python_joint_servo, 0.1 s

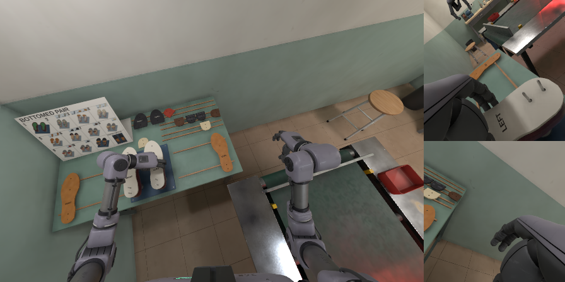R joints 1 16 134 13 -97 11, 430 -310 1057, 0 0 -100, 100 0 0, 71, tips 15 4 125, 24 89 125, 5 89 125, -11 40 66, -27 38 59. L joints -2 27 113 61 -91 -62, 392 282 923, 4 1 -100, -21 98 1, 59, tips 15 -10 124, 24 -83 125, 5 -85 125, -12 -43 56, -28 -40 51. Torso joints 563. Base. Camera 218 -2 1652, 39 -2 -92, -4 -100 0
right.servo_j([0.018, 0.276, 2.340, 0.226, -1.690, 0.195])
right.gripper.move(0.071)
right.move_thumb(0.015, 0.004, 0.125)
right.move_index(0.024, 0.089, 0.125)
right.move_middle(0.005, 0.089, 0.125)
right.move_ring(-0.011, 0.040, 0.066)
right.move_little(-0.027, 0.038, 0.059)
left.servo_j([-0.036, 0.465, 1.979, 1.060, -1.581, -1.081])
left.gripper.move(0.059)
left.move_thumb(0.015, -0.010, 0.124)
left.move_index(0.024, -0.083, 0.125)
left.move_middle(0.005, -0.085, 0.125)
left.move_ring(-0.012, -0.043, 0.056)
left.move_little(-0.028, -0.040, 0.051)
torso.move(0.563)
base.move(0.000, 0.000, 0.000)

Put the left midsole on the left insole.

right.move_thumb(0.015, 0.003, 0.125)
right.move_index(0.025, 0.089, 0.125)
right.move_middle(0.005, 0.090, 0.125)
left.servo_j([-0.032, 0.459, 1.968, 1.056, -1.584, -1.090])
left.gripper.move(0.044)
left.move_thumb(0.018, -0.048, 0.115)
left.move_index(0.022, -0.063, 0.122)
left.move_middle(0.005, -0.064, 0.120)
left.move_little(-0.027, -0.039, 0.051)
